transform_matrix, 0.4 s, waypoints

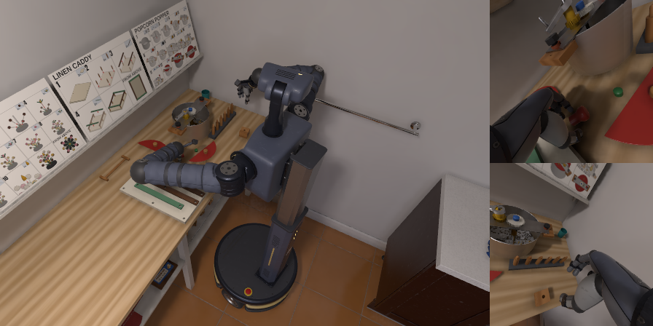R 410 -315 1123, 0 1 -100, 89 -46 0, 45, tips 15 17 124, 24 77 125, 6 77 125, -10 40 66, -21 39 59. L 561 52 867, 3 -12 -99, -92 38 -8, 23, tips 15 -20 124, 15 -73 125, 7 -44 73, -10 -41 64, -21 -39 58. Base. Camera -334 761 2090, 36 -56 -75, -79 -60 7
right matrix: 0.458 0.889 0.000 0.410 0.889 -0.458 0.007 -0.315 0.006 -0.003 -1.000 1.123; gripper: 0.045; thumb: 0.015 0.017 0.124; index: 0.024 0.077 0.125; middle: 0.006 0.077 0.125; ring: -0.010 0.040 0.066; little: -0.021 0.039 0.059
left matrix: -0.389 -0.921 0.032 0.561 -0.916 0.383 -0.121 0.052 0.099 -0.076 -0.992 0.867; gripper: 0.023; thumb: 0.015 -0.020 0.124; index: 0.015 -0.073 0.125; middle: 0.007 -0.044 0.073; ring: -0.010 -0.041 0.064; little: -0.021 -0.039 0.058
base: 0.000 0.000 0.000

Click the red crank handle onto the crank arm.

right index: 0.024 0.076 0.125; middle: 0.006 0.076 0.125
left matrix: -0.360 -0.911 0.201 0.559 -0.865 0.407 0.294 0.046 -0.350 -0.068 -0.934 0.871; gripper: 0.024; index: 0.015 -0.072 0.125; middle: 0.007 -0.044 0.074; ring: -0.010 -0.041 0.066; little: -0.021 -0.039 0.059
